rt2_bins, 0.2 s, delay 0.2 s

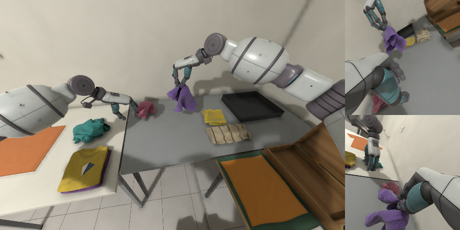R 801 -156 1110, 10 14 -99, 55 82 17, 0, tips 21 45 154, 30 65 155, 6 63 154. L 729 147 976, 3 -8 -100, -33 94 -9, 36, tips 21 -30 153, 30 -86 155, 6 -86 155. Base. Head -10 42. Camera 213 -14 1415, 73 -13 -67, -17 -98 0

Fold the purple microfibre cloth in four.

0 112 133 129 129 126 132 255 128 128 128 128 128 128 128 128 128 128 128 128 128 128 128 179 128 128 128 128 128 128 128 128 128 128 128 128 128 128
